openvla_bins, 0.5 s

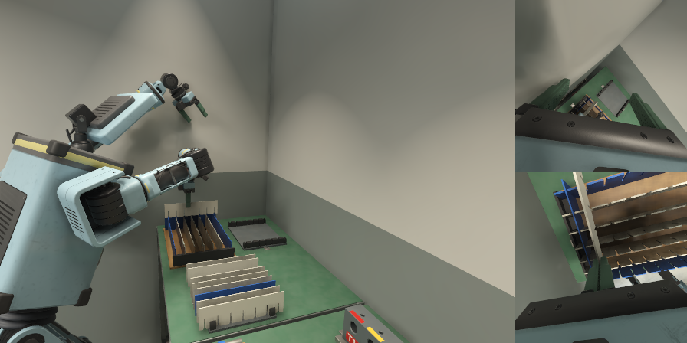R -329 158 1408, -3 98 20, 35 20 -91, 1. L -300 -268 1460, 49 70 53, 79 -11 -60, 110. Base. Camera 580, 3 -98 -20

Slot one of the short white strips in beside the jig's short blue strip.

127 156 134 128 128 128 0 128 128 128 128 128 128 255 128 128 128
